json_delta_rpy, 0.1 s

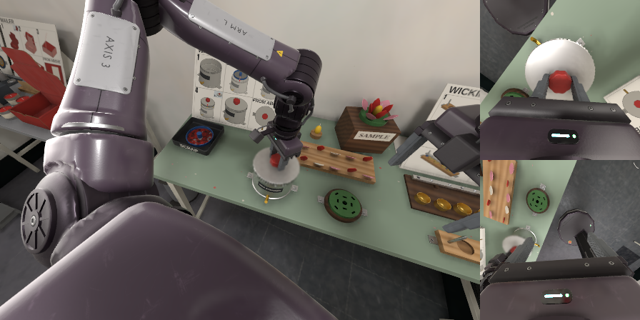R 414 -83 317, -1 0 -100, -64 -77 0, 110. L 454 187 126, 0 0 -100, 48 88 0, 43. Camera 112 49 581, 47 40 -79, 64 -77 0

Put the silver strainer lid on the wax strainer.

{"left": {"rotation": {"roll": 0.0, "pitch": 0.0, "yaw": -11.2}, "grip": 0.29}}
